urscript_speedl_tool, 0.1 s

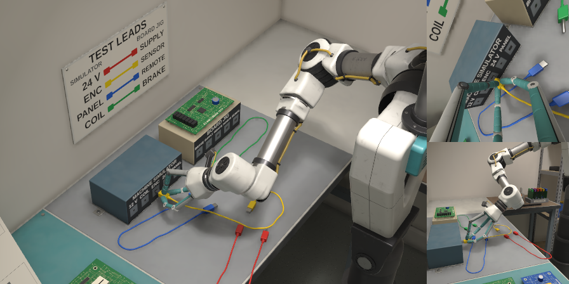R -111 1359 1324, -59 68 43, 56 73 -40, 6, tips 0 -3 197, 11 6 199, -11 6 200. Base. Camera 1407, 1 66 75, 100 -1 0

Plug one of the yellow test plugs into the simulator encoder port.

speedl(in_tool([-0.005, -0.012, 0.014, 0.00, 0.00, 0.00]), a=5)
rq_move(226)
set_thumb([0.000, 0.000, 0.000])
set_index([0.000, 0.000, 0.000])
set_middle([0.000, 0.000, 0.000])
set_base([0.000, 0.000, 0.00])
